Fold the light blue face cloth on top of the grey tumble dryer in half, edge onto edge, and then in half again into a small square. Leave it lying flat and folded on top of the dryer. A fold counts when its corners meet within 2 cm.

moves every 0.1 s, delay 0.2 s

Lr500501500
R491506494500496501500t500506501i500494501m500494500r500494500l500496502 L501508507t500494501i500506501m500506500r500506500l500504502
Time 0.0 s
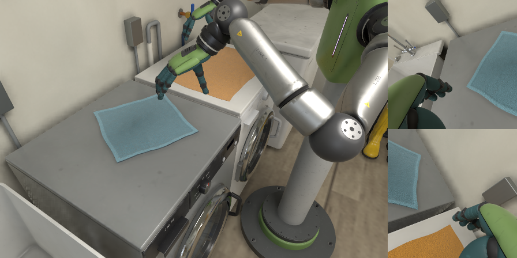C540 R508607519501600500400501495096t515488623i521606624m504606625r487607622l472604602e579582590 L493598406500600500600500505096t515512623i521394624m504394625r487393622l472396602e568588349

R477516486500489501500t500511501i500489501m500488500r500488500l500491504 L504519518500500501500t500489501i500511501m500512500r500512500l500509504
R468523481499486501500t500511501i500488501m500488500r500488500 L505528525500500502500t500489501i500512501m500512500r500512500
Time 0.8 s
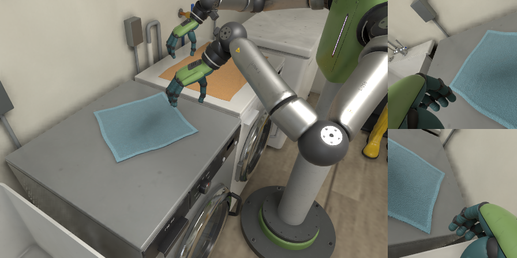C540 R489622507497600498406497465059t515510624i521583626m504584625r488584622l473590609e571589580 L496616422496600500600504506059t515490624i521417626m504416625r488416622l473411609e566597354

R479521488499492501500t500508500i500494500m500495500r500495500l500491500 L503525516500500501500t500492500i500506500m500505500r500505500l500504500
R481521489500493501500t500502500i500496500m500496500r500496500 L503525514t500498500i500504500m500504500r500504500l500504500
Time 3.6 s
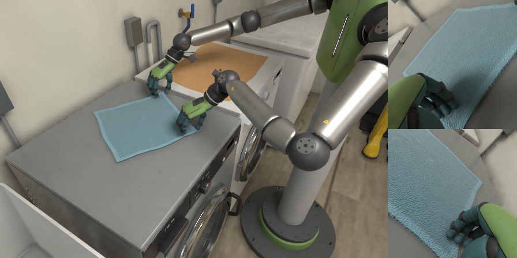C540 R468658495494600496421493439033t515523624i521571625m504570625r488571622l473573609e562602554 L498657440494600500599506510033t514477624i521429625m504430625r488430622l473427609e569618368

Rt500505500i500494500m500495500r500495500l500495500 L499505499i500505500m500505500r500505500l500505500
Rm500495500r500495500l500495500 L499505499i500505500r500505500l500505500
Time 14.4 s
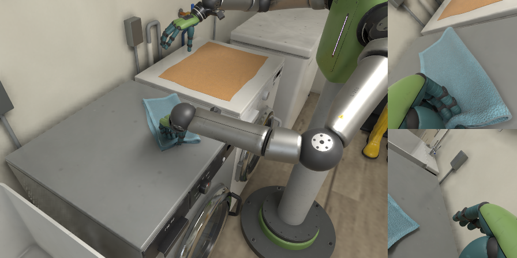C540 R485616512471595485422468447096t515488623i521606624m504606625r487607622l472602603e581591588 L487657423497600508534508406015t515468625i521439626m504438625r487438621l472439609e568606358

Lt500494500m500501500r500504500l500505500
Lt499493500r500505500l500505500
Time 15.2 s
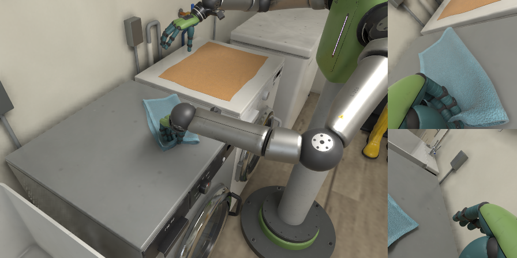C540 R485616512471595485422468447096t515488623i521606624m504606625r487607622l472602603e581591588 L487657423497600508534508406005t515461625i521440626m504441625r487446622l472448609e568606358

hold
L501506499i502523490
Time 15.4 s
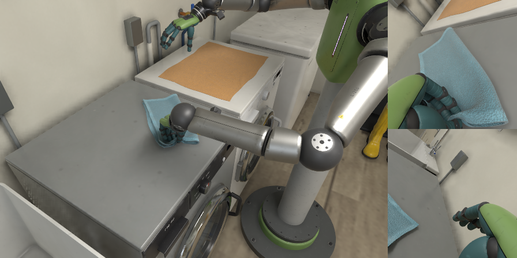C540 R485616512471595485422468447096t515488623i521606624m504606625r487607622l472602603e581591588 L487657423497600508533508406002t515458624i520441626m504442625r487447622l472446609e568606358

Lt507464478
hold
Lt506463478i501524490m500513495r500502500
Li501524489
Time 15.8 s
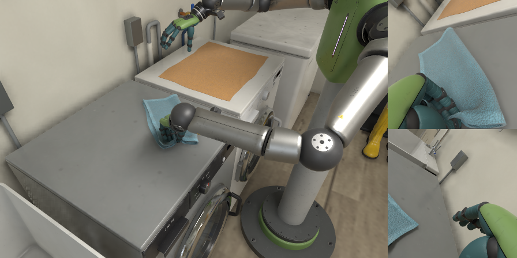C540 R485616512471595485422468447096t515488623i521606624m504606625r487607622l472602603e581591588 L487657423497600507534508406001t515457623i519441626m505442625r487447622l472446609e568606358

Ll500501500
L501506500i499524489
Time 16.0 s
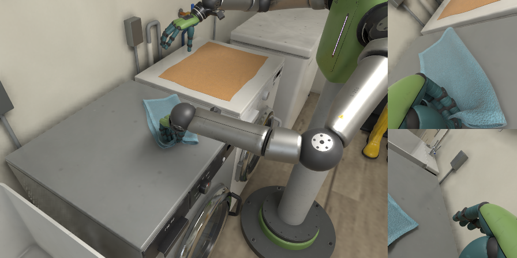C540 R485616512471595485422468447096t515488623i521606624m504606625r487607622l472602603e581591588 L487657423497600507534508406000t515457623i520441626m504442625r487448622l472446609e568606358

Lm501513494
hold
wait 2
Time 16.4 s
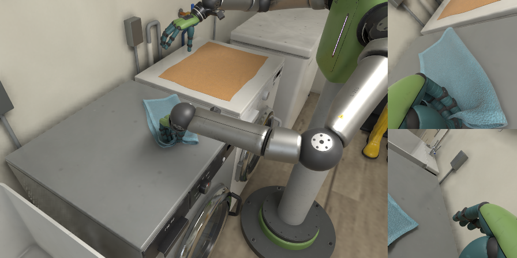C540 R485616512471595485422468447096t515488623i521606624m504606625r487607622l472602603e581591588 L487657423497600507534508406000t516457624i521441626m505443625r487449622l472447609e568606358

L502507501499501499500
hold
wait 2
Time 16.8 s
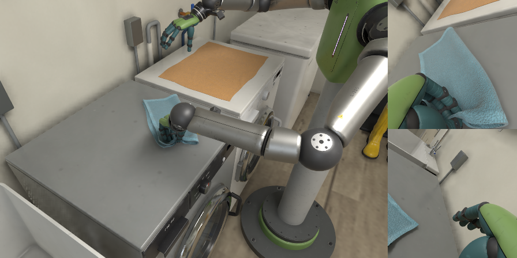C540 R485616512471595485422468447096t515488623i521606624m504606625r487607622l472602603e581591588 L487657423497600507533508406000t516457624i522441626m505443625r487449622l472447609e568606358

hold
L502506501
L503500498e500496497
L504490492e502491491
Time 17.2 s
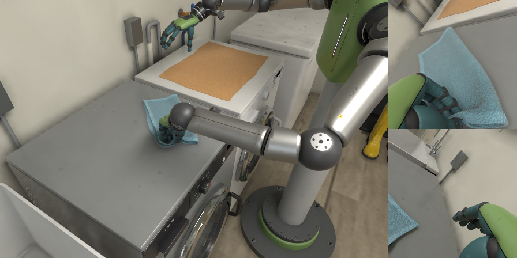C540 R485616512471595485422468447096t515488623i521606624m504606625r487607622l472602603e581591588 L487657423497600507533508406000t516457624i522441626m505443625r487449622l472447609e568606358

L504480489
L503475492
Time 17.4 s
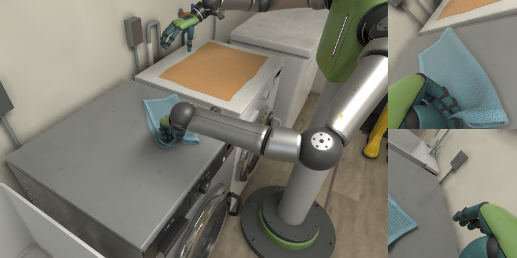C540 R485616512471595485422468447096t515488623i521606624m504606625r487607622l472602603e581591588 L487656423498600507533507406000t516457624i522441626m505442625r487449622l472447609e568605358

L501475496
L500477499
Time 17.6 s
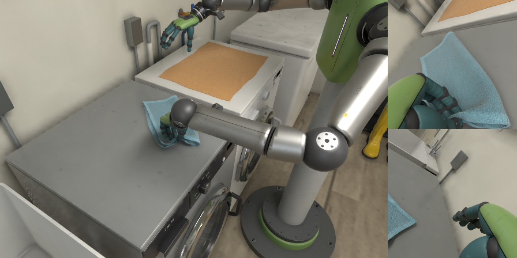C540 R485616512471595485422468447096t515488623i521606624m504606625r487607622l472602603e581591588 L488651420498600507533507406000t516457624i522441626m505442625r487449622l472447609e569603355

L498478504
L497480511
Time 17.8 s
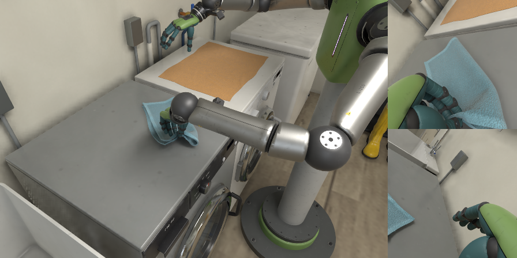C540 R485616512471595485422468447096t515488623i521606624m504606625r487607622l472602603e581591588 L488646419498600506533507406000t516457624i522441626m505442625r487449622l472447609e569601354

L493481519
L491483526
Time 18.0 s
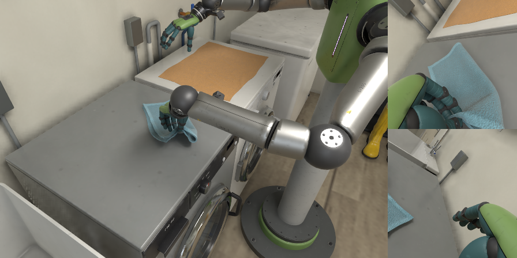C540 R485616512471595485422468447096t515488623i521606624m504606625r487607622l472602603e581591588 L488641421498600507533507406000t516457624i522441626m505442625r487449622l472447609e568599354

L488484532
L487484539
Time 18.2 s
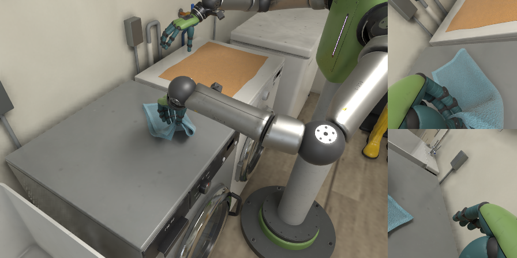C540 R485616512471595485422468447096t515488623i521606624m504606625r487607622l472602603e581591588 L486637425498600507533507406000t516457624i522441626m505442625r487449622l472447609e565598356

L490488532
L495495515
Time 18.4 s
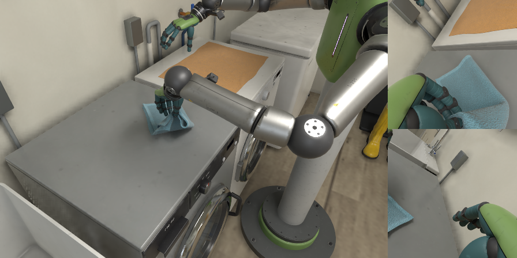C540 R485616512471595485422468447096t515488623i521606624m504606625r487607622l472602603e581591588 L484634433498600507533507406000t516457624i522441626m505442625r487449622l472447609e561598360

L499499503
L500500500
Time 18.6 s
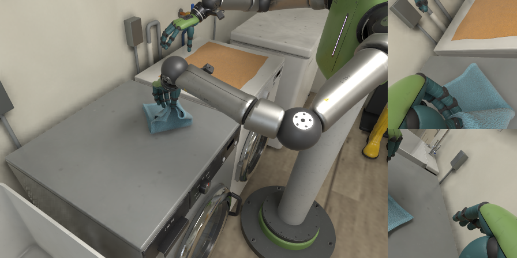C540 R485616513471595485422468447096t515488623i521606624m504606625r487607622l472602603e581591588 L482632439498600506533507406000t516457624i522441626m505442625r487449622l472447609e557597365

hold
hold
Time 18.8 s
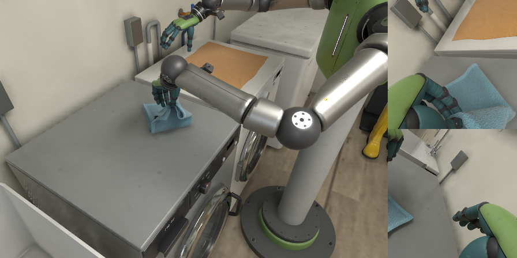C540 R485616512471595485422468447096t515488623i521606624m504606625r487607622l472602603e581591588 L482632439498600506533507406000t516457624i522441626m505442625r487449622l472447609e556597366

hold
hold
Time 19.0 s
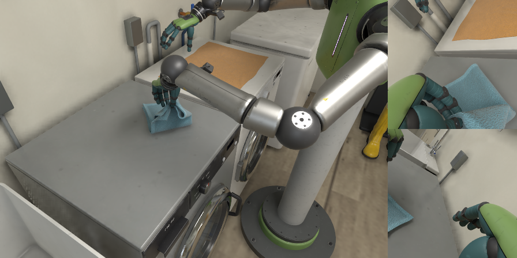C540 R485616512471595485422468447096t515488623i521606624m504606625r487607622l472602603e581591588 L482632439498600506533507406000t516457624i522441626m505442625r487449622l472447609e556597366

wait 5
L493503519497500499500e487495517
L485507538494500498500
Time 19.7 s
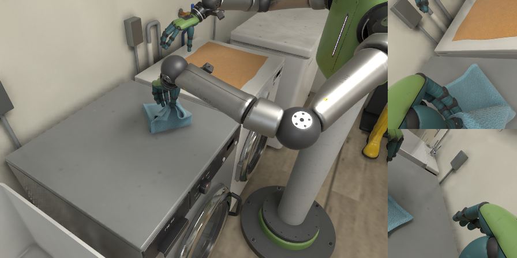C540 R485616512471595485422468447096t515488623i521606624m504606625r487607622l472602603e581591588 L482632439498600507533507406000t516457624i522441626m505442625r487449622l472447609e557597366

L482509545492500498500
L485510539493500498500
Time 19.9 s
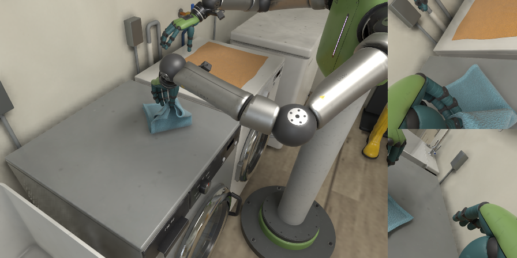C540 R485616512471595485422468447096t515488623i521606624m504606625r487607622l472602603e581591588 L480633444499600504533504406000t516457624i522441626m505442625r487449622l472447609e555597368

L488511534494500499500
L489513531495500499500
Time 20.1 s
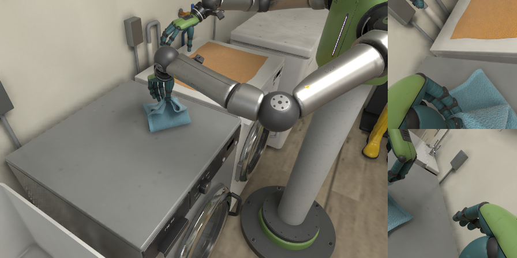C540 R485616513472595485422468447096t515488623i521606624m504606625r487607622l472602603e581591588 L476635453501600498533498406000t516457624i522441626m505443625r487449622l472447609e549595378

L490514526497500499500
L493514520498500500500
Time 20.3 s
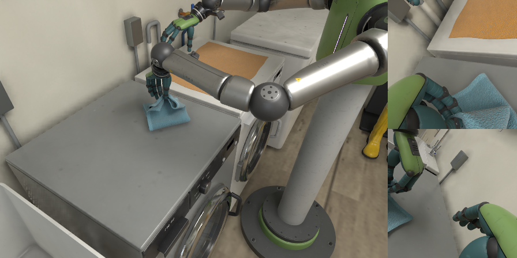C540 R485616512471595485422468447096t515488623i521606624m504606625r487607622l472602603e581591588 L473638460502600494533493406000t516457624i522441626m505443625r487449622l472447609e545595387

L494517517498500500500
L495519515t505462477
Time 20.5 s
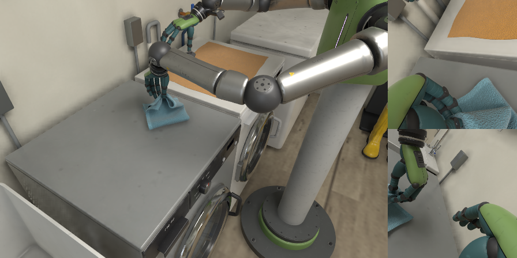C540 R485616512471595485422468447096t515488623i521606624m504606625r487607622l472602603e581591588 L471641465504600492533491406000t516457624i522441626m505443625r487449622l472447609e543594395

L496522512
L497522509
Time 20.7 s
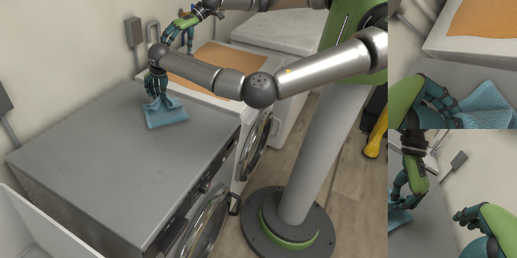C540 R485616512471595485422468447096t515488623i521606624m504606625r487607622l472602603e581591588 L470644469504599491533490406000t516457624i522441626m505443625r487449622l472447609e542594400

L499514504
hold
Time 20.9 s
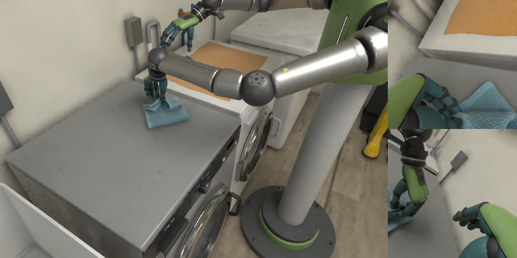C540 R485616512471595485422468447096t515488623i521606624m504606625r487607622l472602603e581591588 L469649471504599491533490406000t516457624i522441626m505443625r487449622l472447609e542596405

hold
hold
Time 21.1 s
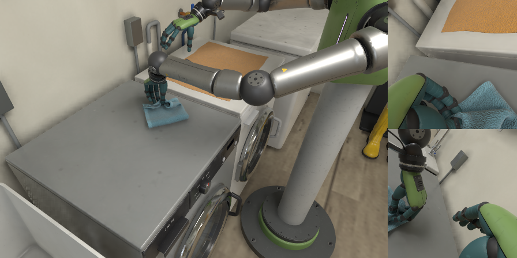C540 R485616512471595485422468447096t515488623i521606624m504606625r487607622l472602603e581591588 L469652472504599491533490406000t516457624i522441626m505443625r487449622l472447609e542597407

hold
L499499502t504463478
L498497503t502475487i498515494m499506497r500495501l499495501
